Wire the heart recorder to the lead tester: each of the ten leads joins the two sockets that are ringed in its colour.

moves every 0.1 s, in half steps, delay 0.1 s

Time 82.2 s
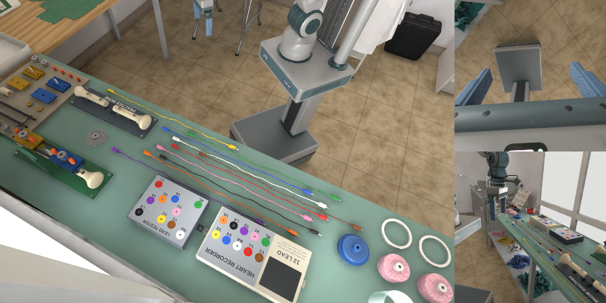C558 R480658498499600500456500590110e559562503

hold
B502500504
B506500513
B513500528
B520501543
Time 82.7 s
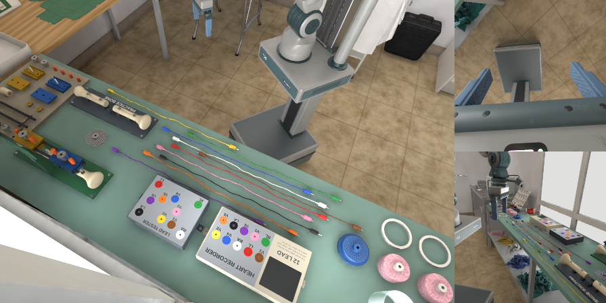C558 R479658493499600500453500588110e558562501

R499500496 B525501555
B529502564
R502500499 B533502570
B536503575
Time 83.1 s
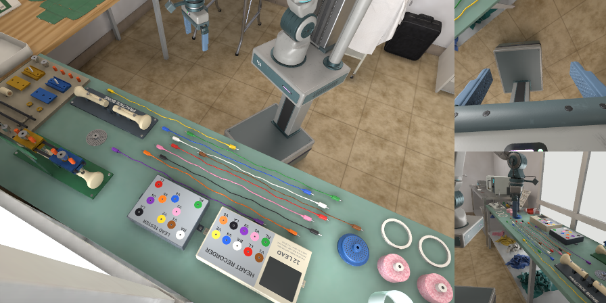C558 R475658465499600499438500578110e551562487

B537503577
B536503577
B535502572
B532502567
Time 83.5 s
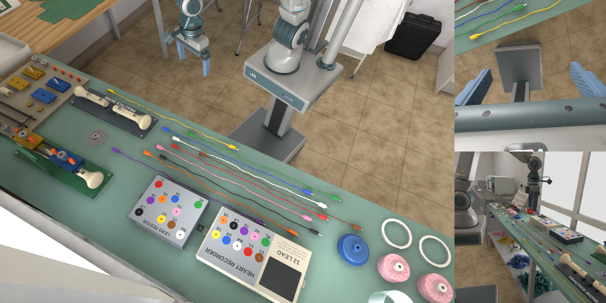C558 R477658431499600499422500562110e546562469

B528502560
B523502551
B518501536
B512501522
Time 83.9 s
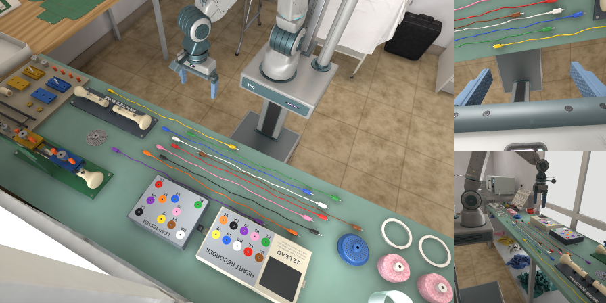C558 R482658408499600499413500550110e545562457

R499500502 B505501510
hold
R499498504
hold
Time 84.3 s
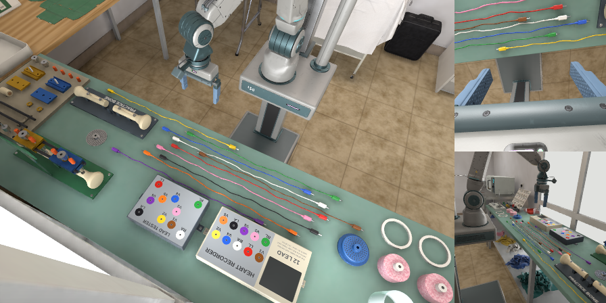C558 R483658405499600499412500548110e545562455

hold
hold
R500500500
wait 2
R505524505503494497460 B500500500
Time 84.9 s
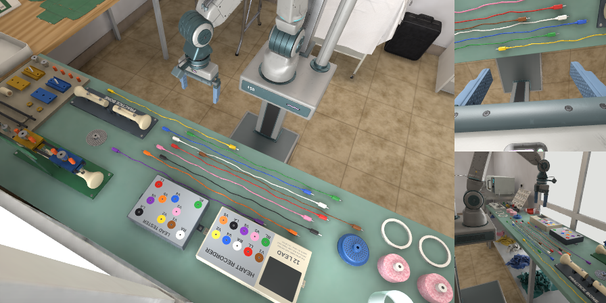C558 R483658405499600499412500548110e545562455

R508550510509484496460
R508564508517470492460
R506562507523460491460
R504560507527454492460
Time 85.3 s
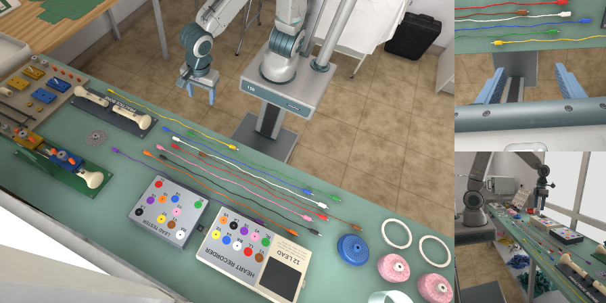C558 R484668407503600508406500534055e540565447

R504556507529452493484
R503554505530452497500
R501554506531452499500
R501554506529452502500
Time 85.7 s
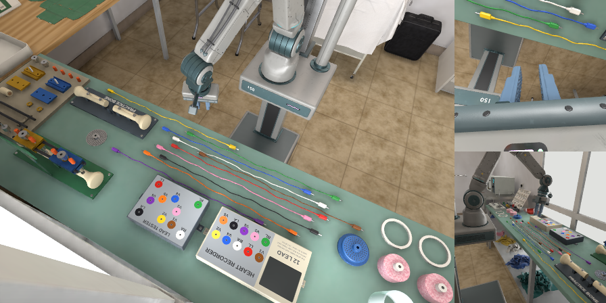C558 R485679408501596527400500504024e536569438

R501552506528452504500
R501552506528452508500
R501554504529452510500
R501554504527452512500
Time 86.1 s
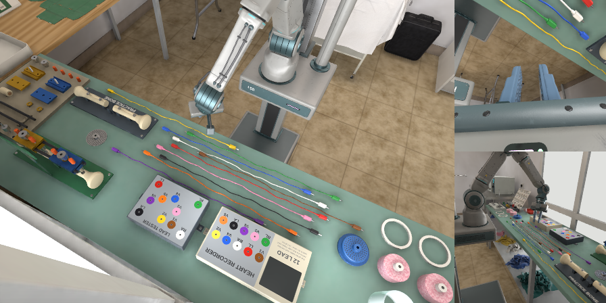C558 R485692410483587547406500465024e537578424

R501554504526452515500
R499552506524452517500
R499552504523450520500
R499552504519450522500
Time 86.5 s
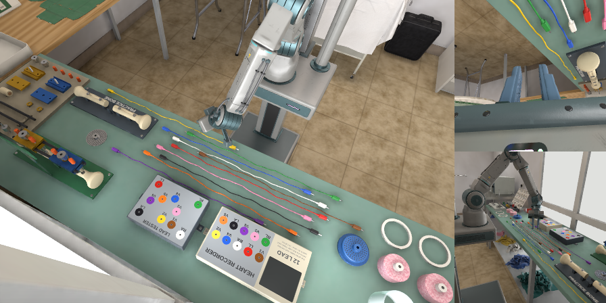C558 R485702410460576552421500438024e542584414

R499556504517452523500
R497564505515456523500e588592419
R495572505513462520500e593610420
R493568506507476513500e564602439
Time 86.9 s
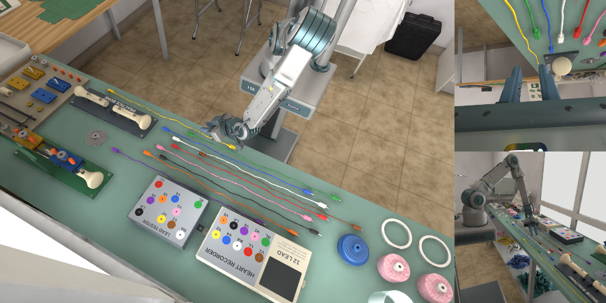C558 R485714412432560542447500415024e557598398

R492556508503490505500e526576461
R493532506e506540482
R498512502e501512494
R500500500
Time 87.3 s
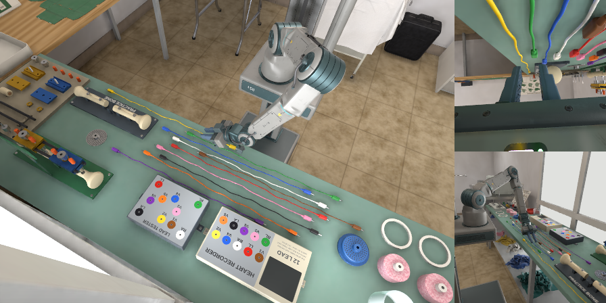C558 R483726413425554537457500410024e565615389

hold
hold
hold
R479506507500498500500
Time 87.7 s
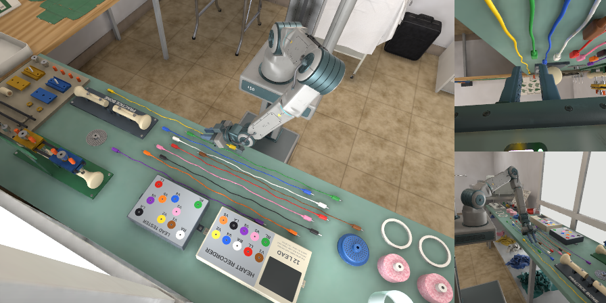C558 R483726413425555537456500410024e565615389

R456514514
R444518516
R448520516500498500500
R460524513
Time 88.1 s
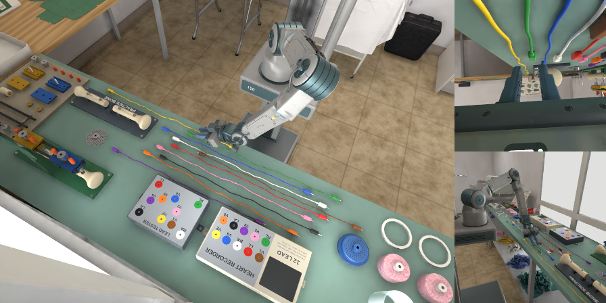C558 R476728415424555536457500410024e562619387

R472528510
R479526509
R485518507
R493510504
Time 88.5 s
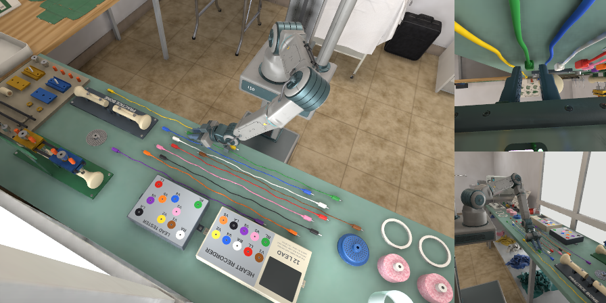C558 R469734417424554536458500409024e559628384

hold
hold
R498504500
R495508503
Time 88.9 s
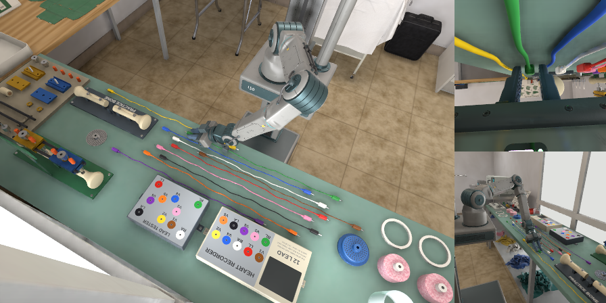C558 R468735418424554535458500409023e559630384

hold
hold
R496506501
R498504500500500498477
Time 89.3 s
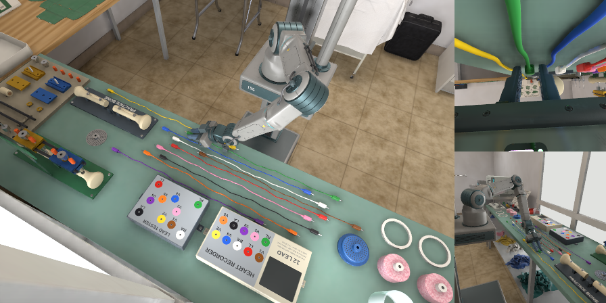C558 R468735418424554535458500409023e559630383

hold
hold
hold
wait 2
R498474500
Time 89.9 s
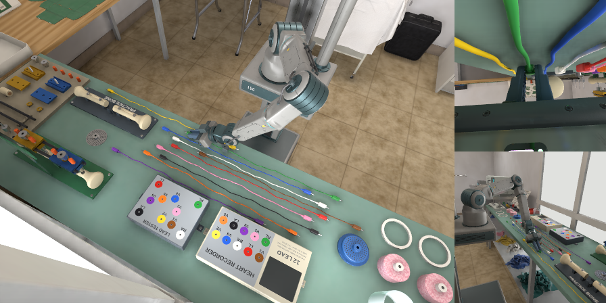C558 R468735418424555535458500409012e559630384

R499444496500502498500
R504416483493510489500
R507406468489520480500
R508416455483528469500
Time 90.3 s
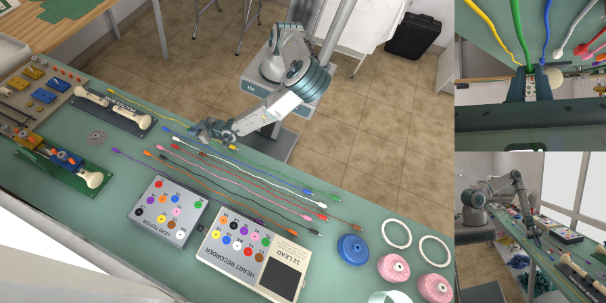C558 R469722415428559537454499411012e551607393

R511434446478532464500
R513446438475534462500
R514454433471534463500
R515460429468534466500
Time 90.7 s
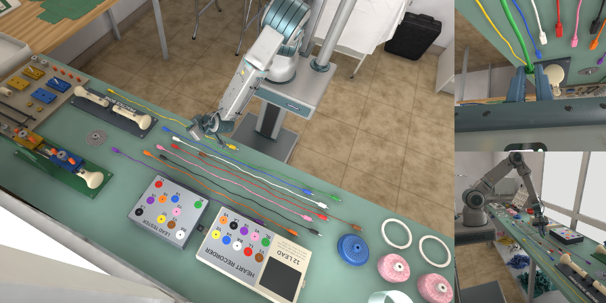C558 R471709404454580539435500424012e532587414

R514464427466534469500
R516470425464532469500
R516474423463532471500
R515476421461534474500
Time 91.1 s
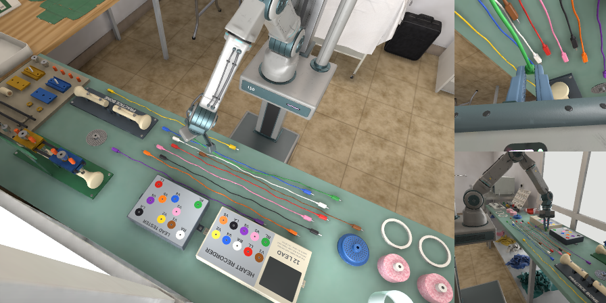C558 R474701389481595525419499441012e523583424

R517478420460534476500
R517482420459534480500
R517486420459534482500
R517492418457534483500
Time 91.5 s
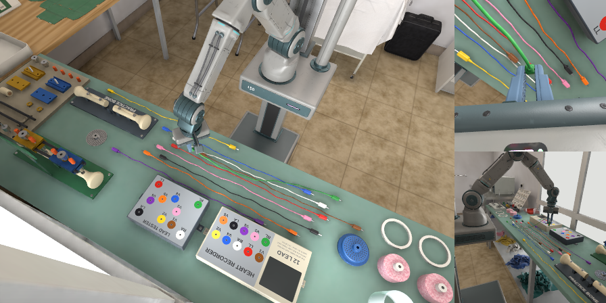C558 R477696372500600499407499463012e517583429

R516496416456534485500
R515498419455534490500
R517502418456534493500
R517514412458532497500
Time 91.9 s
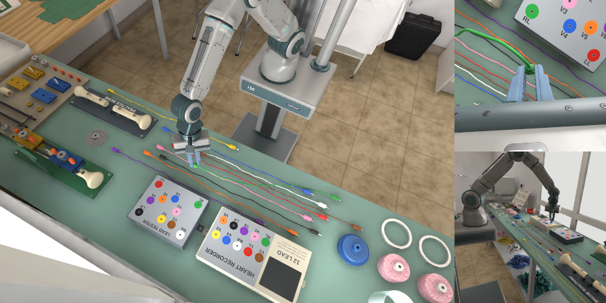C558 R480695357505596471401500484012e513584432

R518530406461528498500
R517556418473518500500
R512574442485510499500
R509572467
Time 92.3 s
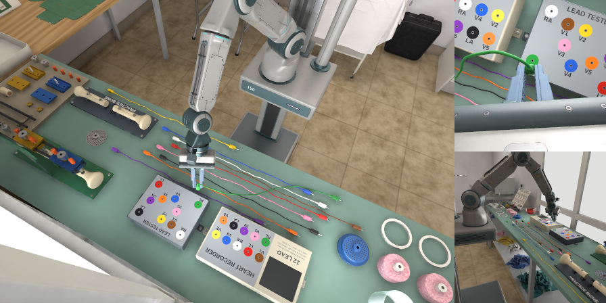C558 R483703338498584446400500503012e505594427

R503556487
R502530500
R500512502
hold
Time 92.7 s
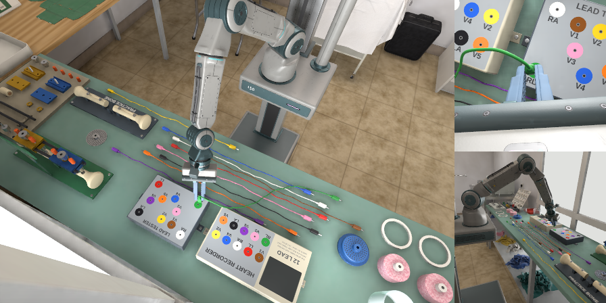C558 R484713335498583445400500504012e502599425

hold
hold
R493504495
R486510491
R488514492
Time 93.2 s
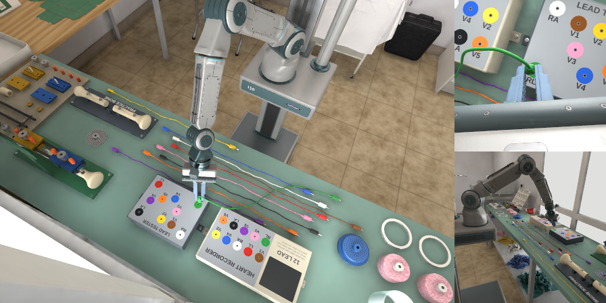C558 R483713334498584445400500504012e501601424

R496516499
R500514500
R500514500
R500514500
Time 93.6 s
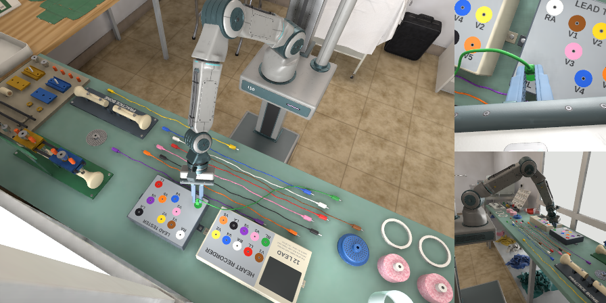C558 R482716334498584445400500504012e500603423

R500516500
hold
hold
hold
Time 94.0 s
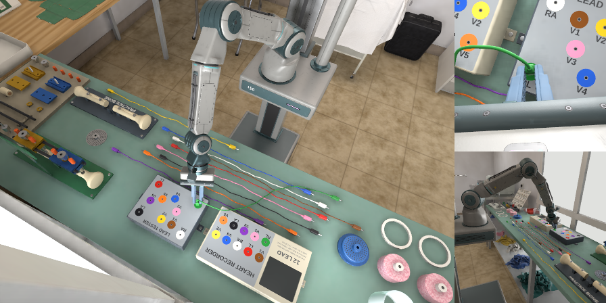C558 R482719334498584445400500504012e499604423

hold
R500510498
R500520498
R500526498
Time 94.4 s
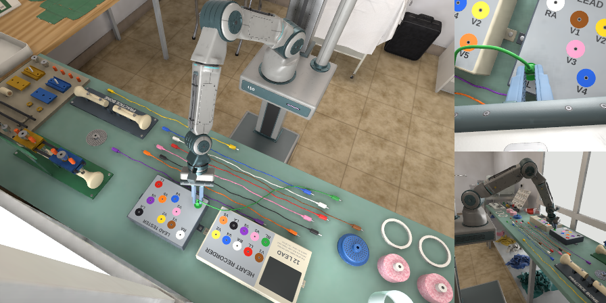C558 R482719334498584445400500504012e499605423

R500528498
R500524498
R500522498
R500512498
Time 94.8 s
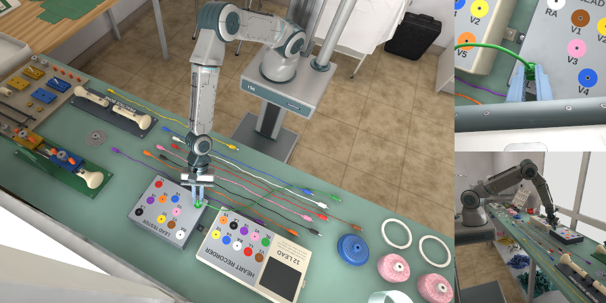C558 R482720334497583444400500504012e497606423

R500500498
R500498498
hold
hold
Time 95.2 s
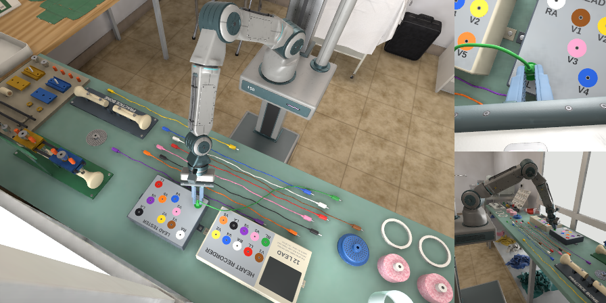C558 R482720334498584445400500504012e499605423

R500496498500500500510
hold
hold
hold
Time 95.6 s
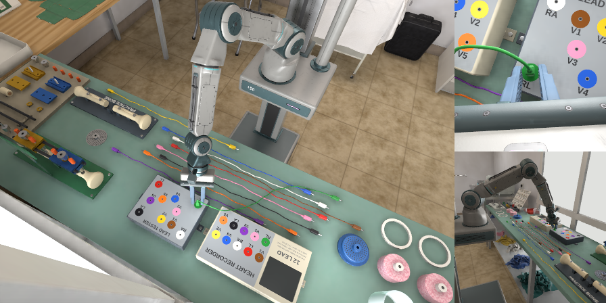C558 R482720334498584445400500504022e499605422

R500488508
R500462518
R498432535504496501500
R494414555514490499500
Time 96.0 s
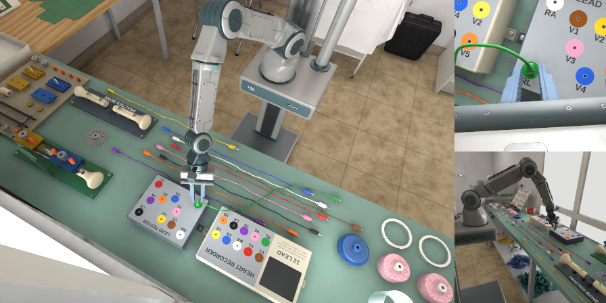C558 R482714336498584446400500504022e501598426

R488420564527482500500
R483440563537472502500
R479460560544466505500
R475474561547466508500
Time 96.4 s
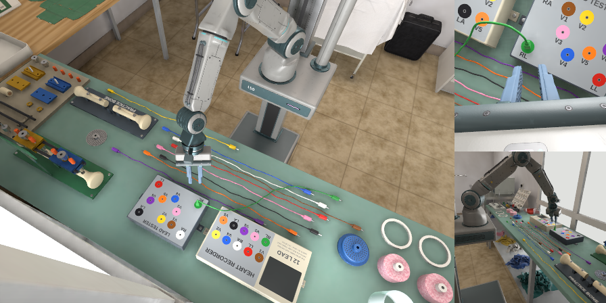C558 R479699349504593464401500489022e511588428

R471484564547466510500
R469492562548466512500
R466502561547466516500
R464508561546466521500
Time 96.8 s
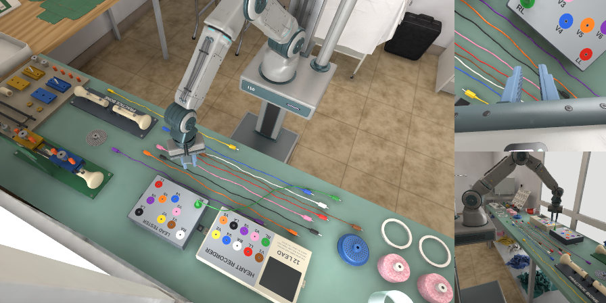C558 R474696360502600493405500468022e514589424

R464516561544464523500
R464520557542464523500
R465526553541466526500e533522456
R464530551537466529500
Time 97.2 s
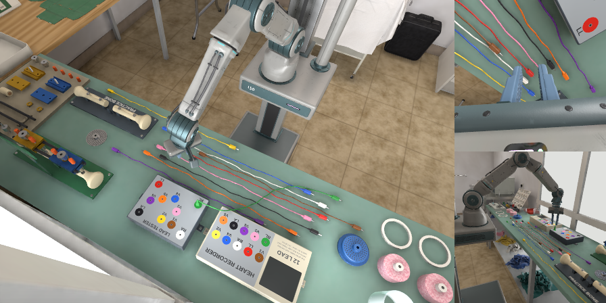C558 R467699373485596522416500445022e518592417

R466532549536466533500
R466536549535466535500
R466542542533464536500
R467548538529464537500
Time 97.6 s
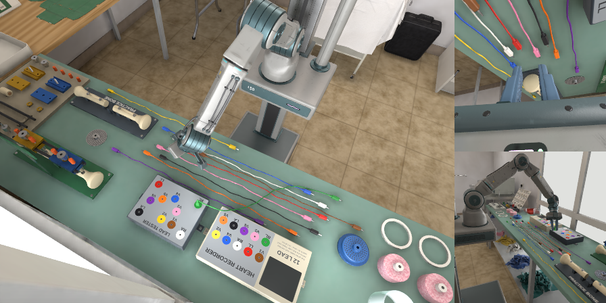C558 R459707384454579540435500424022e529599404

R467558536525468538500
R467570534522472534500
R471574527516478525500
R477570517507488513500
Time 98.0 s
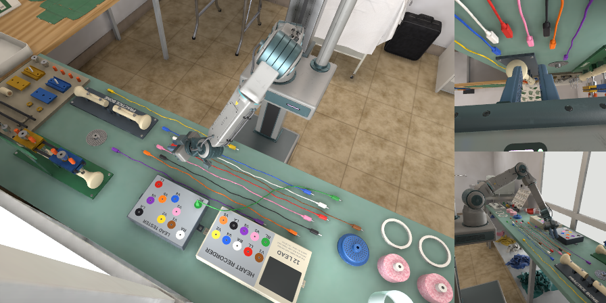C558 R452720392428558539453501412022e540617391

R486550511
R493524506
hold
hold
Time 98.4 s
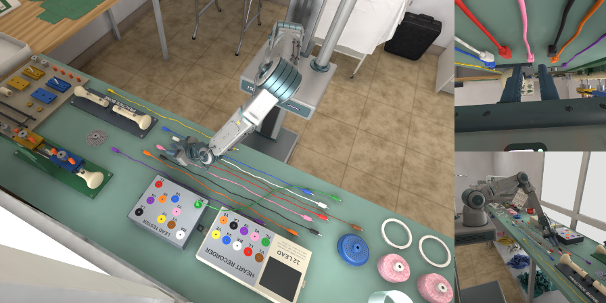C558 R449728394425555538455500411022e540624388

R483504508500498502503
R467508516
R460512521500500500500
R462512521
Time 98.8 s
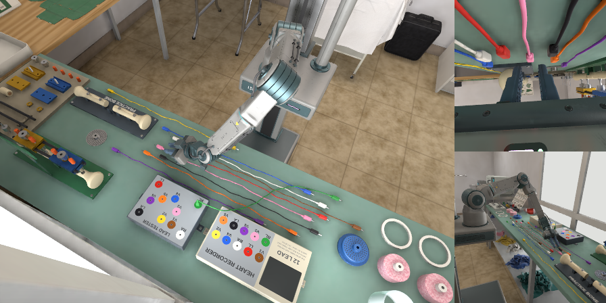C558 R446729395424554537456500410022e539625388

R467518518
R476526512
R482526510
R487520507
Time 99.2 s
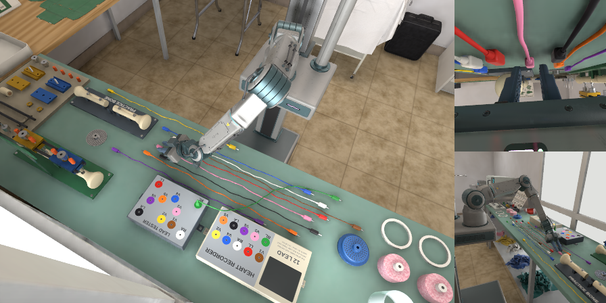C558 R438733399425554537456500410025e533631388

R493510504
hold
R498504500
hold
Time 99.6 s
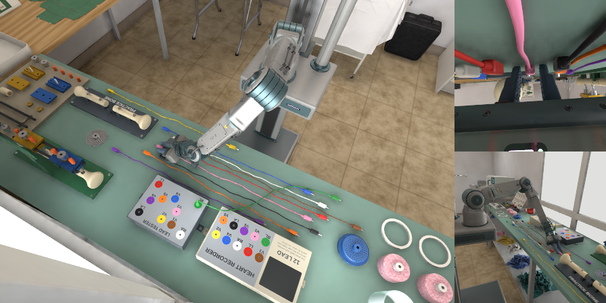C558 R437735399424554537456500410025e532632388

R498504500500500500475
hold
hold
hold
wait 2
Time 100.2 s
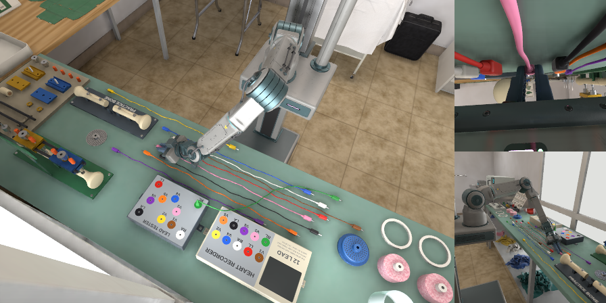C558 R437735399424554537456500410012e533633387

R500472502500500498500
R502440498499502494500
R508410482493512485500
R515406468486524474500
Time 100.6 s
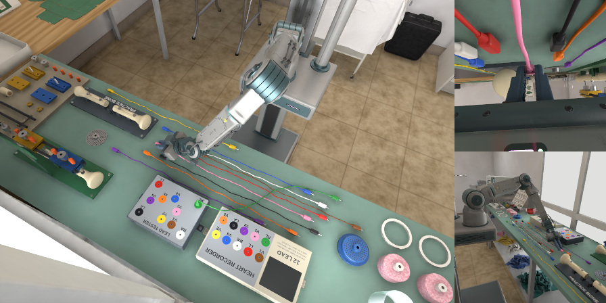C558 R438724398428558538453500412012e530620392

R516416453478530466500
R519432447473534461500
R522444442469536462500
R525452437467536462500
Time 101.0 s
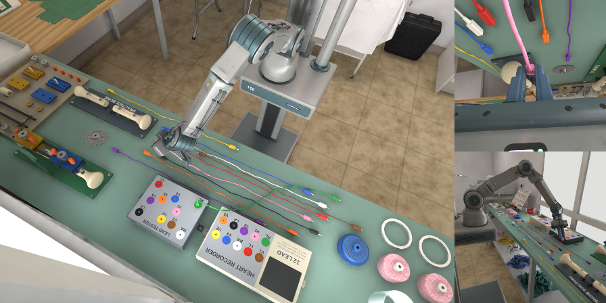C558 R441710389451577540436499423012e519605405

R526460433465536465500
R527466428462536467500
R527470426461536470500
R529474426459536472500
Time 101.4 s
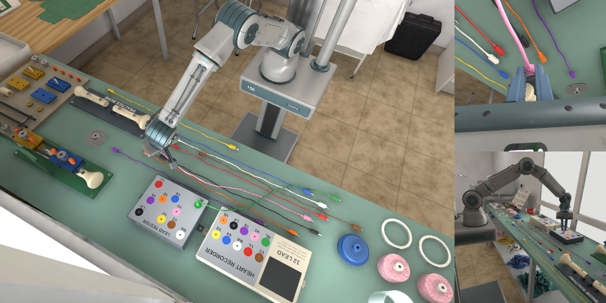C558 R446702375480594526419499442012e510602415

R528478424457536475500
R528482422456536479500
R528486422455536481500
R530490422453534484500
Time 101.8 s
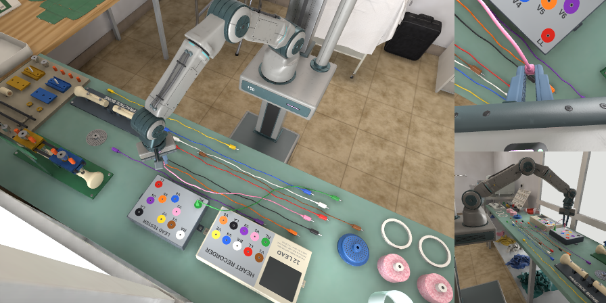C558 R453697357502600494405500468012e503601421

R530494422452534488500
R527500420451536492500
R530512415452536494500
R532526413456532495500
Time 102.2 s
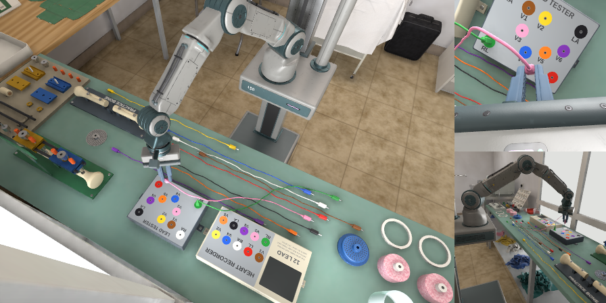C558 R459697340502592460400499492012e501599426

R528554424469522499500
R523576439482512500500
R514578462492506500500
R505562485
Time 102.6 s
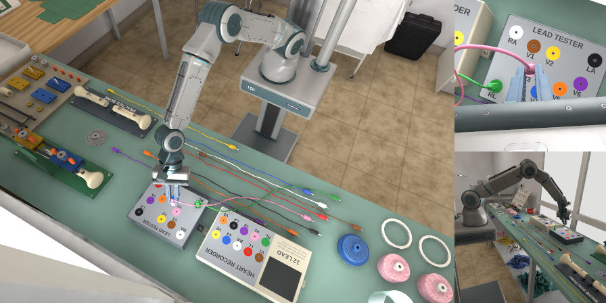C558 R463710327498584446400500504012e498608421

R502532500
R502512502
hold
hold
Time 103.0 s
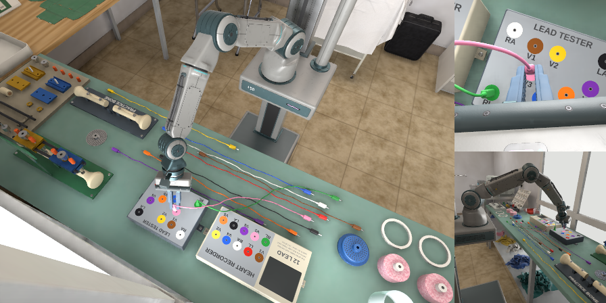C558 R464714327498584446400500504012e497611420

R498508502
R498514502
R500518500
R500516500
